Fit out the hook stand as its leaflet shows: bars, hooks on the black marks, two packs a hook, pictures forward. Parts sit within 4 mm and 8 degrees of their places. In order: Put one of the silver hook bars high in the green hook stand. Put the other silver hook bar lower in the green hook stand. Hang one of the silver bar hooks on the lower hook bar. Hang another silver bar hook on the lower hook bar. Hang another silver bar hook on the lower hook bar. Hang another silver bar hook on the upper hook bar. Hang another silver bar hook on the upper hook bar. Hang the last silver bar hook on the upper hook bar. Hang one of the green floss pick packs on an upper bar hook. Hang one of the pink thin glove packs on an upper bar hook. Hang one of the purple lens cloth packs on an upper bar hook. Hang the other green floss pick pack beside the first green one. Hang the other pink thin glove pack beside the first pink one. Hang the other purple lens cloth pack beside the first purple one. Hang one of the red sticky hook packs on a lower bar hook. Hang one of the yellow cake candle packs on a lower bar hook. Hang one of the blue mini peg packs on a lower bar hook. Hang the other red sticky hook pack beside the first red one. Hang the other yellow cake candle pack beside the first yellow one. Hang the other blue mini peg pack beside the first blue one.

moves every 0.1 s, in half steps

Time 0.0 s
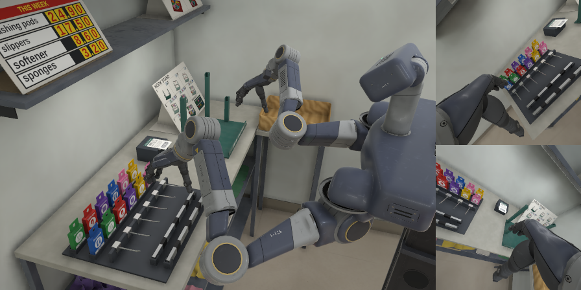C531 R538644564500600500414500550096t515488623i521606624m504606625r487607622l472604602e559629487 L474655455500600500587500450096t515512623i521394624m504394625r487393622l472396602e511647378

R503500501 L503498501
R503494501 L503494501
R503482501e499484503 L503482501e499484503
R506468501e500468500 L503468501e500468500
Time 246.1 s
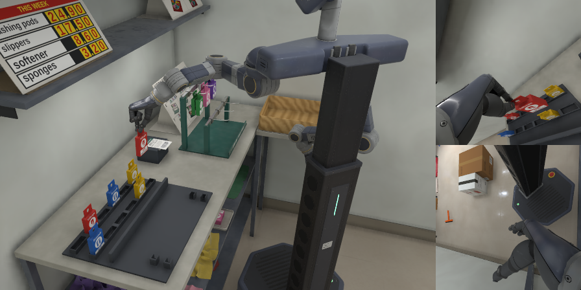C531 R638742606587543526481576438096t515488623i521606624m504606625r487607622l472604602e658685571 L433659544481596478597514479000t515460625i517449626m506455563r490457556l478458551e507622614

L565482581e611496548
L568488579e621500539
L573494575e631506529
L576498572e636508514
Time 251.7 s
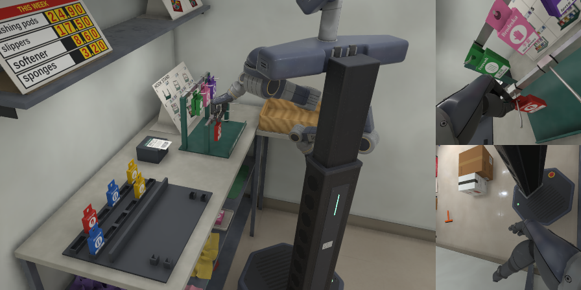C531 R639742606587543526480576438096t515488623i521606624m504606625r487607622l472604602e658685571 L505694636487597478598509480000t515462625i516448626m506455563r490457556l478458551e597647590

L500490497t501503500i500497501
L499486498t500503500i499495501
L499478498t500508499i498489500m500501505r500500503l501501504
L498472494t500504499i499492499m500502507r500501504l500501503
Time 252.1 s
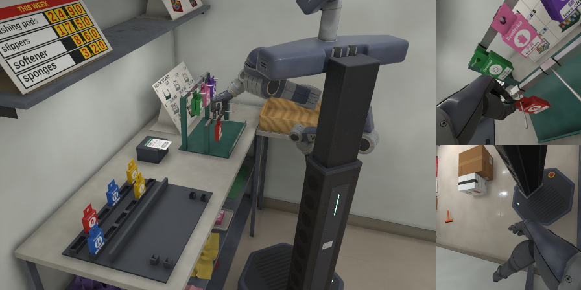C531 R639742607587543526480576438096t515488623i521606624m504606625r487607622l472604602e658685571 L505691636487597478598509480001t515466625i516444627m506456564r490457556l478459551e597646591

L495478478i500495499r500502507l501502506e509486498
L490486456t500499500m500502504r500501504l500501503e511492491
L477488438t500501500i500499500m500500502r500500504e509494492
L463486424m500500502r500500502l500500502
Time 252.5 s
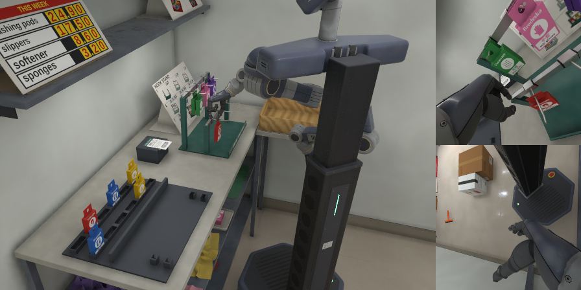C531 R639742607586543526480576438096t515488623i521606624m504606625r487607622l472604602e658685571 L501687626487597478598508480005t515468624i516439626m506458571r490459563l478460556e599644590

L449486420m500499502r500500502
L436486420r500500502
L430488423m500499502l501500502
L429492427r500501501e456500547
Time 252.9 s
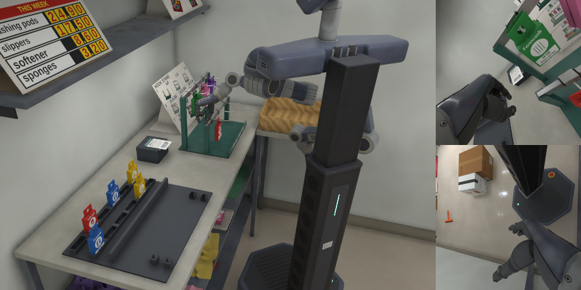C531 R639742607586543526480576438096t515488623i521606624m504606625r487607622l472604602e658685571 L489685611487597478598508480006t515469624i516438626m506457573r490459565l478461558e595644595

L427494428e444504552
L427496425
L427500425
L430504426503502500500
